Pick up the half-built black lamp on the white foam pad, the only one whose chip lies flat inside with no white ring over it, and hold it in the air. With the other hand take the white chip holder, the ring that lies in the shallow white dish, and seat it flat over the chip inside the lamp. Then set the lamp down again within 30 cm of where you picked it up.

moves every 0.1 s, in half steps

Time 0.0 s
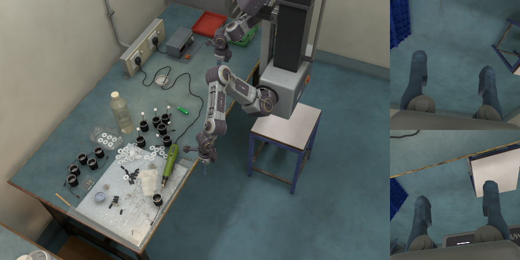C553 R507838599500600500547500588072e563773626 L486858472500600500547500588072e502779524

hold
B500500502
B500500508
B501501517
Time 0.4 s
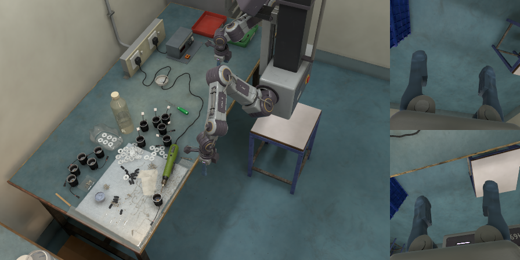C553 R506838598500600500546500589072e562773626 L488858470500600500546500589072e503779524

B501502526
B501502535
B501502542
B502502549
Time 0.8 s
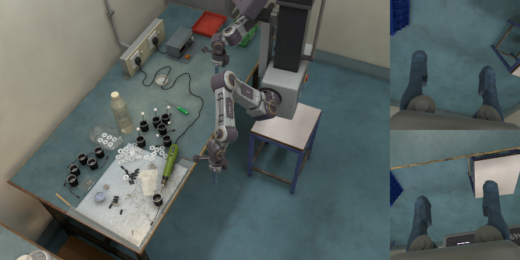C553 R503838589500600500536500593072e556773623 L499858460500600500536500593072e507779516

B502503556
B502504563
B502504568
B503504573
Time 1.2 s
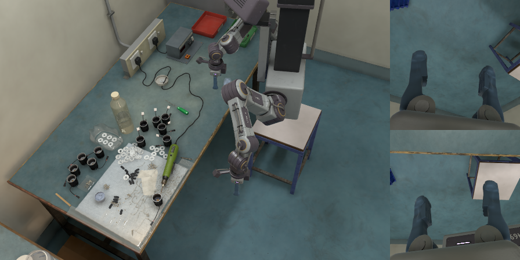C553 R499838573500600500517500599072e546773617 L520858446500600500517500598072e517779503

B503504577
B503504579
B502504581
B503504583
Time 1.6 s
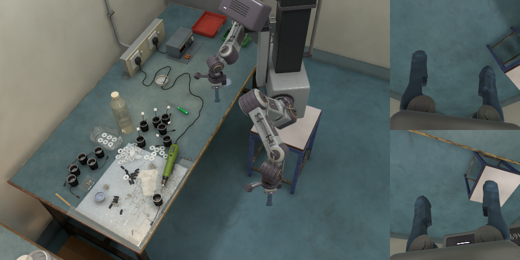C553 R499838553500600500493500600072e534773607 L549858434500600500493500600072e533779489

B503505584
B503505583
B502504581
B502504578
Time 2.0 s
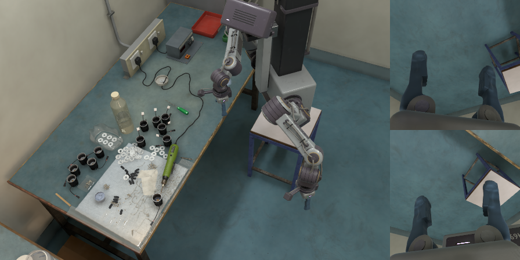C553 R504838532500600500469500595072e525773593 L582858430500600500469500595072e553779478

B503504575
B503504571
B502504566
B502503560
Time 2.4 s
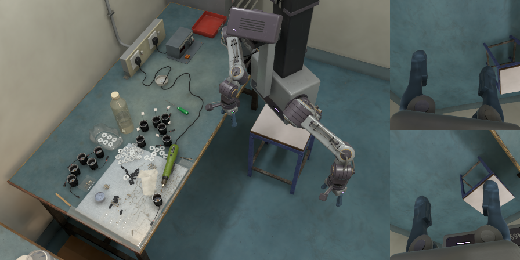C553 R512838516500600500450500587072e519773580 L610858432500600500450500587072e571779474

B502503553
B502502547
B501502539
B501502531
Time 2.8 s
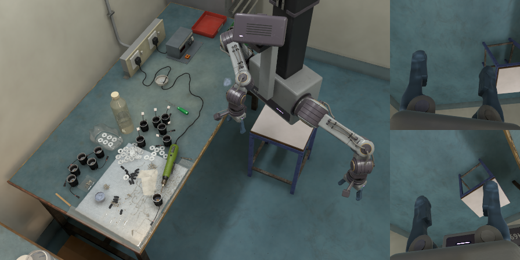C553 R519838508500600500439500579072e517773570 L627858437500600500439500579072e584779473

B501501523
B501501514
B500500506
hold
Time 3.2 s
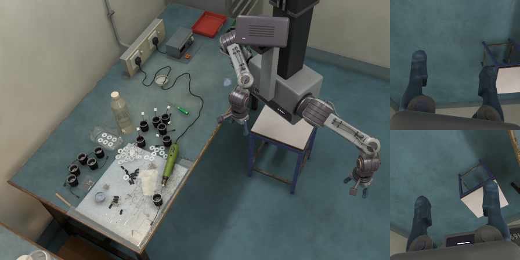C553 R521838505500600500436500577072e517773567 L631858438500600500436500577072e588779473

hold
hold
hold
hold
hold
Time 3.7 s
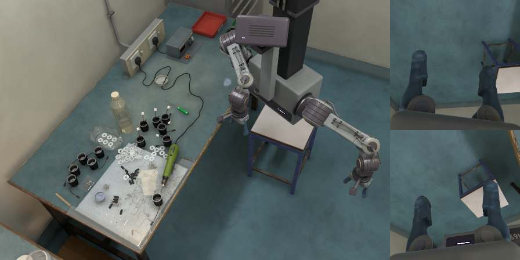C553 R521838505500600500436500577072e517773567 L631858439500600500436500577072e588779473

R492498500499500498500
R472490497497498497500
R439480496493496491500
R400472499490494488500e449506518
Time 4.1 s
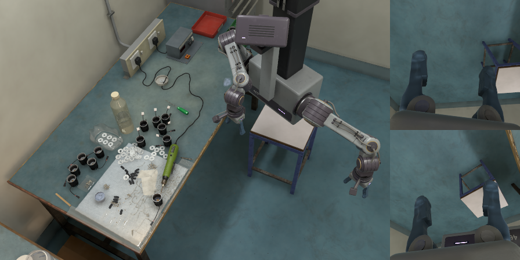C553 R517837505502600499435502576072e515773568 L631858439500600500436500577072e588779473

R357468508485494483500e429512528
R319474527482492480500e413520537
R283484554478492479500e399528549
R255504591476492480500e392540559
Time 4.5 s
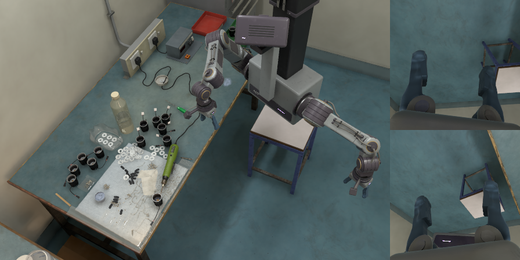C553 R486832509515598488433519572072e502776574 L631858439500600500436500577072e588779473

R238530633474494482500e389552570
R237562681475494486500e389564580
R245596733477496492500e393578594
R254638782483504507500e400592613
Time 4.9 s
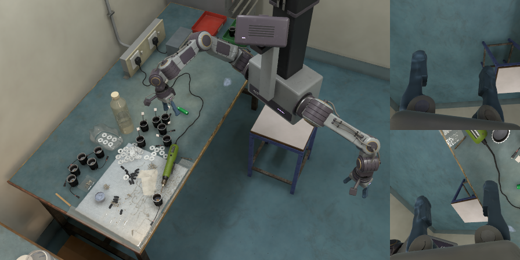C553 R443842538524594474433535566072e484785586 L631858438500600500436500577072e588779473

R278674823493512521500e415604629
R319698851507516531500e437610640
R377706864522516533500
R437696858533512528500
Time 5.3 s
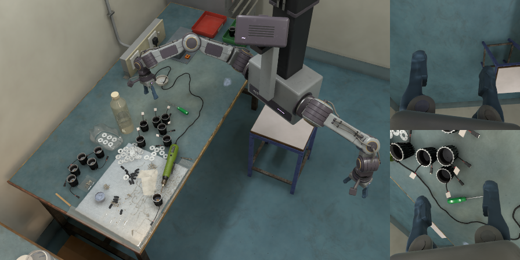C553 R414872593508596475434524571072e472803607 L631858439500600500436500577072e588779473

R489676835537508521500
R524648794537504515500
R543616743534502509500
R544582683528502505500
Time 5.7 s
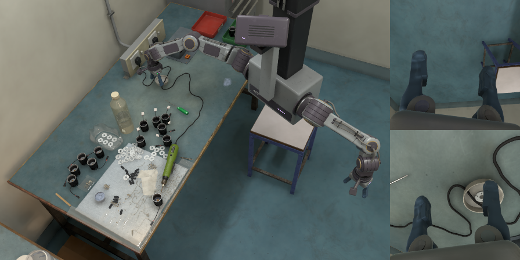C553 R416894635501600491435508575072e472816624 L631858439500600500436500577072e588779473

R535552619519500503500
R520526563513500503500
hold
hold
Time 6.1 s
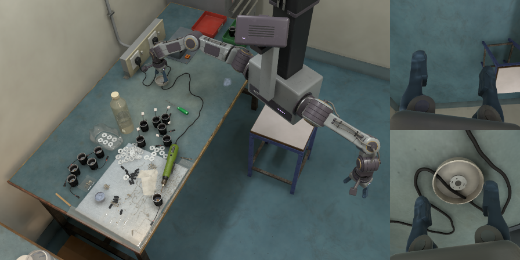C553 R420900650500600500435500576072e474820629 L631858439500600500436500577072e588779473

hold
hold
L488500503499502502500
L474500505498504507500
L447502511498510515500
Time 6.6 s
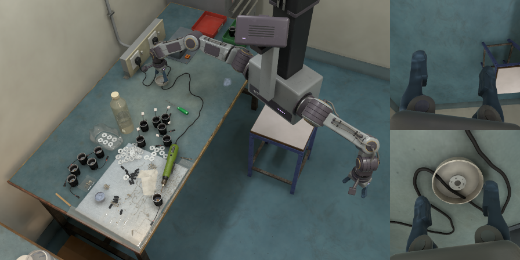C553 R420900650500600500435500576072e474819629 L630858439499600499437500577072e588779474

L424502517496514522497
L399502524496518530500
L381502527493522535496
L369502530494524539500
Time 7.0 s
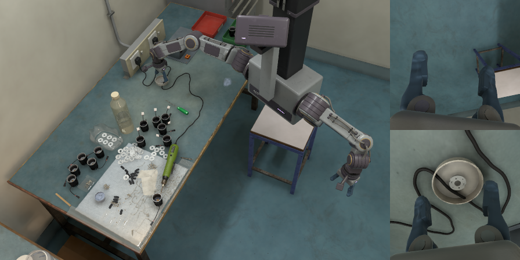C553 R420900650500600500435500576072e474819629 L615859442485599497445494583068e585776479

L363502532495526541500
L362500532493526541500
L362500532493526541497
L363498532493526541500
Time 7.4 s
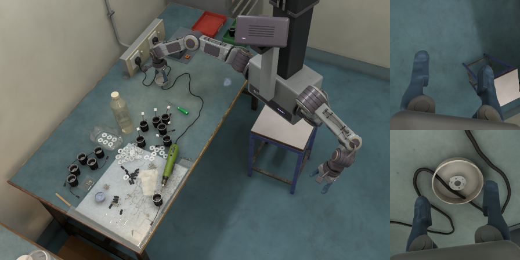C553 R420900650500600500435500576072e474819629 L593859447463593497459487590065e583773484

L363498532493526541500e492498508
L363498532493526541500e490502501
L363498532493526541500e488506495
L364498534493524541500e491508490
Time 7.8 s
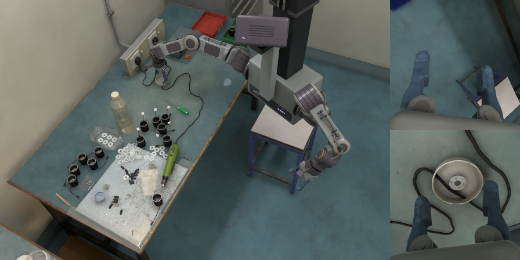C553 R420900650500600500435500576072e474819629 L574859451446584500474484595065e581773485

L364498534493524543496e506506486
L365498535493524543500e506508478
L365496535493526541495e508514471
L365496535493526541500e500520463
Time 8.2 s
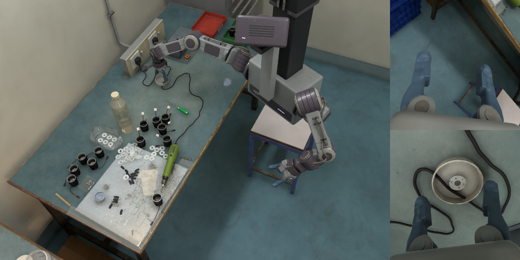C553 R420900650500600500435500576072e474819629 L549859457427568507494484598060e581775482

L364496534493526541500e506526455
L366496533493524541500e496536449
L366494533493524541497
L368494532493524541500
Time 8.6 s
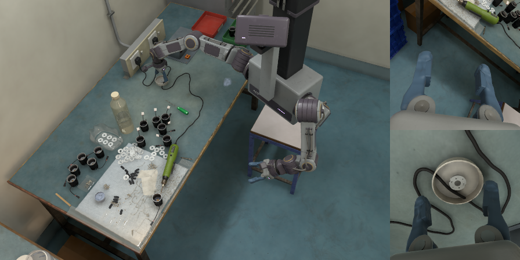C553 R420900650500600500435500576072e474819629 L530859462417553515510487599059e580780475

L368496534493524541500
L380496531492522540500e464564458
L393496527493518535500
L420496520495514526500
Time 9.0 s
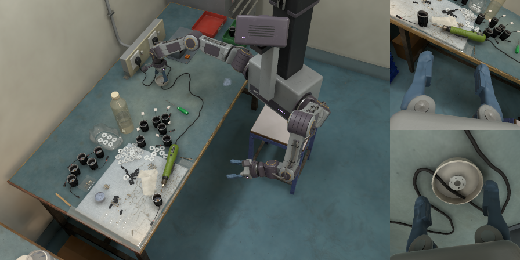C553 R420900650500600500435499576072e474819629 L507859468409533526527496596057e574790469

L444498514497510519500
L467498507
hold
hold
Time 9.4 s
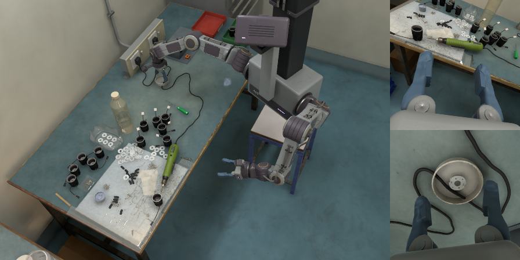C553 R420900650500600500435500576072e474819629 L499858469408526530531500595057e571794467

hold
hold
R500502500498500499460
R501504502498500499460
R499508502498500499460
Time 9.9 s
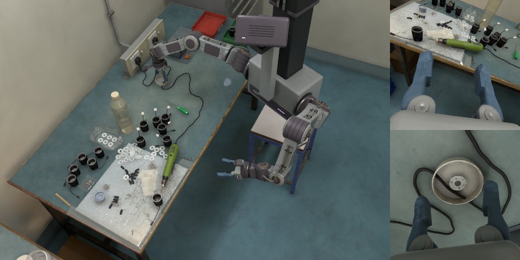C553 R420901650500600499435501576071e474820629 L499858469408526530531500595057e571795467

R499510504496498501460
R499512504
R499512504496498501500
R499512502496498499500
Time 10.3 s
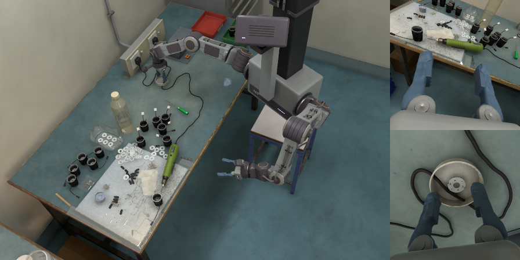C553 R420902651500600498434502575043e474822629 L499858469408526530531500595057e571795467

R499512502
R499518502
R499522502498500501500
R500524500
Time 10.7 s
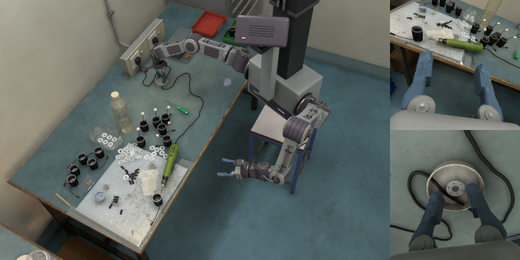C553 R420905651501600496434503575031e473825629 L499858469408526530531500595057e571795467

R500522500
R500516500
R500512500
hold
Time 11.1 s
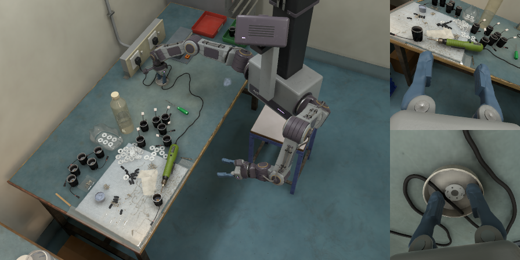C553 R420907651500600496434504575031e473827629 L499858469408526530531500595057e571795467

hold
hold
hold
R502500499
R502492499500500500491
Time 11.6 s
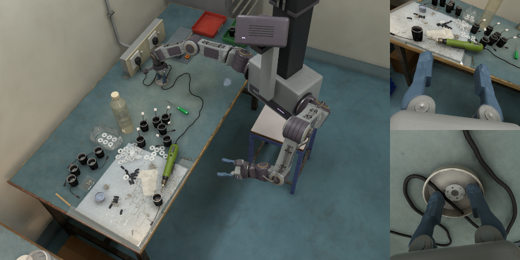C553 R420907651501600495434504575031e473827629 L499858469408526530531500595057e571795467

R500490500502500501500
R500488500506500500482
R500490500508500500500
R500492500508500500500
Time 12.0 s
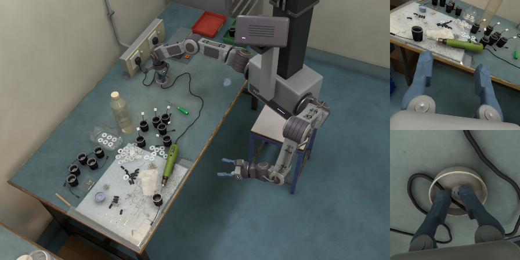C553 R420906651500600498434502575013e473825629 L499858469408526530531500595057e571795467

hold
hold
R500498500
hold
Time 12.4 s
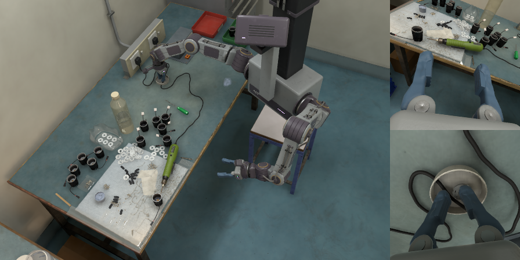C553 R420905651500600500434500575013e473824628 L499858469408526530531500595057e571795467

hold
hold
hold
hold
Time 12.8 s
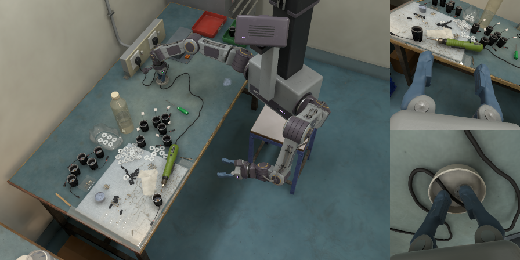C553 R420905651500600500434500575013e473824628 L499858469408526530531500595057e571795467

hold
hold
hold
hold
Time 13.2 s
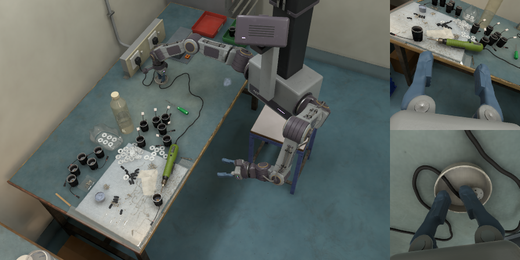C553 R420905651500600500434500575013e473824628 L499858469408526530531500595057e571795467

hold
hold
hold
R501494502500498500500
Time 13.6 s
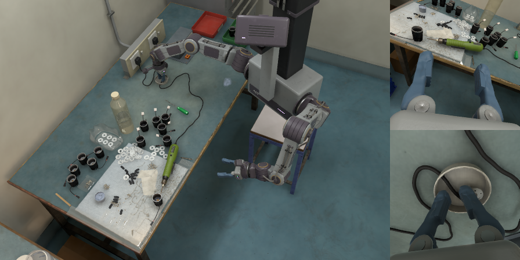C553 R420905651500600500434500575013e473824628 L499858469408526530531500595057e571795467

R502488506500494500503
R505484517500486500500
R506484529500476500504
R510488543500466500500
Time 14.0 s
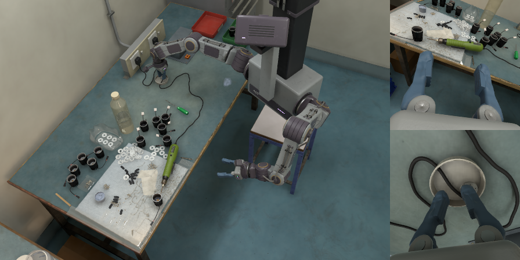C553 R421903654500600500427500569017e474822629 L499858469408526530531500595057e571795467

R512492553500458500500
R515496560500454500500
R517500560500454500503
R514506550500460500500
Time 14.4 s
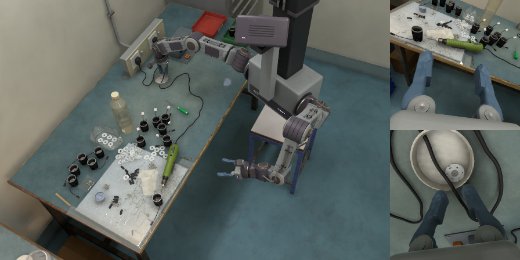C553 R423902662500600500414501551020e475824632 L499858469408526530531500595057e571795467

R508512537500470500500
R506522521
R505526509 L500500500
R510522499501500502500
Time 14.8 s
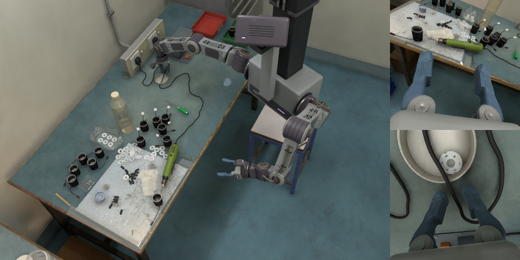C553 R424905667501600500408501539020e476828634 L499858469408526530531500595057e571795467

R515514494501504502500
R522508488501506502500
R527504484500508500500
R531500483500510500500e515466517
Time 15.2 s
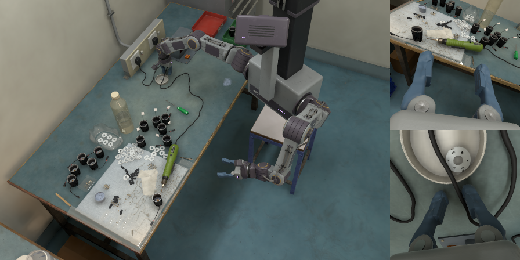C553 R427907665499600500409500543020e477824635 L499858469408526530531500595057e571795467

R530500481499512498500e515474517
R530500479499514498500
R529500477501516498500
R527496478499516498500
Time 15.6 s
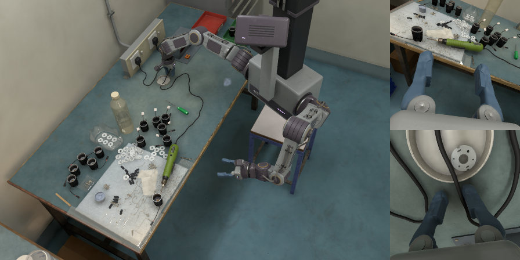C553 R431907663499600500413500549020e480820638 L499858469408526530531500595057e571795467

R526492480499516498500
R521480486499516498500
R512470490500516500500e509466502
R498470492500524500500
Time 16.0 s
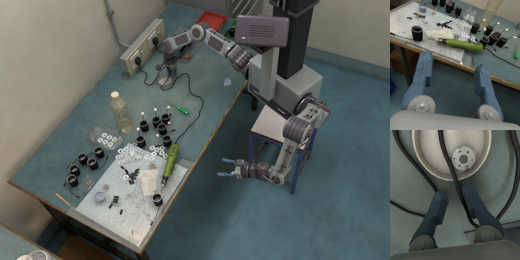C553 R435904660500600500417500556020e482815640 L499858469408526530531500595057e571795467

R482478495500530500497
R467490495499538498500
R459496495499544498496
R455502494500548500500
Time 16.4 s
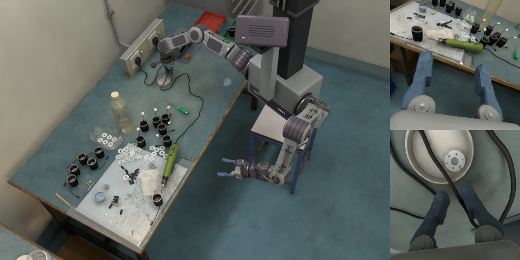C553 R430902659501600500432501574016e480816637 L499858469408526530531500595057e571795467

R455502494500548500500
R453504494501548502500
R455504494501548502497
R459506495501542502500
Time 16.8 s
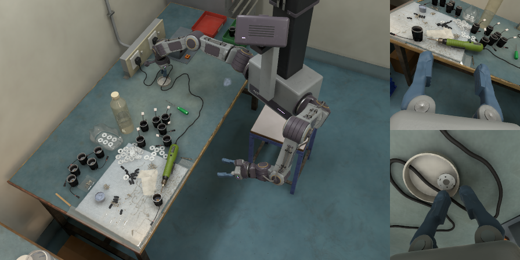C553 R423902658500600500452500588013e475822632 L499858469408526530531500595057e571795467

R467504495500534500500
hold
hold
hold
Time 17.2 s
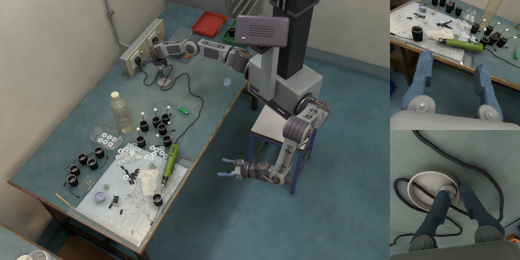C553 R419903657501600500466500594013e473827629 L499858469408526530531500595057e571795467

hold
hold
R499502498501512502500
R501502496501524502500
R502502493500536500500
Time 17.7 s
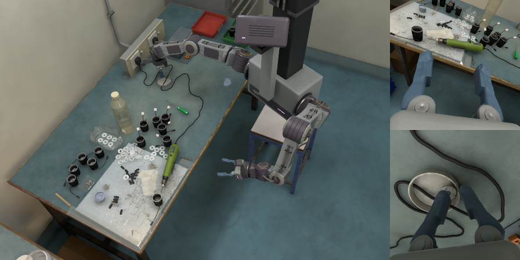C553 R419903657500600500471500596013e473826629 L499858469408526530531500595057e571795467

R504500491500542500500
R504502491500546500500
R505502488500548500500
R505502488500548500500
